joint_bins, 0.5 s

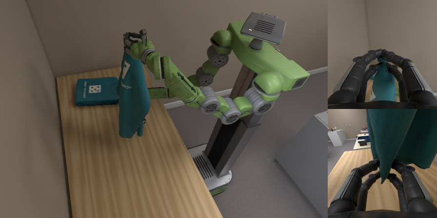R joints 17 16 24 45 114 -108 29, 615 -103 983, 29 94 -18, 96 -29 0, 1, tips 18 -7 147, 18 10 148, -18 8 148, -18 -8 148. L joints -5 75 40 25 105 -100 83, 653 -99 1609, 19 -98 -9, -98 -19 0, 0, tips 18 3 146, 18 -6 148, -18 -5 146, -18 12 148. Torso joints 777. Base. Camera 867 707 2100, -31 -60 -74, -92 37 8

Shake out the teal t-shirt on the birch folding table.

128 128 128 128 128 128 128 0 128 128 128 128 128 128 128 128 128 128 128 128 128 128 128 128 128 128 128 0 128 128 128 128 128 128 128 128 128 128 128 128 128 128 128 128
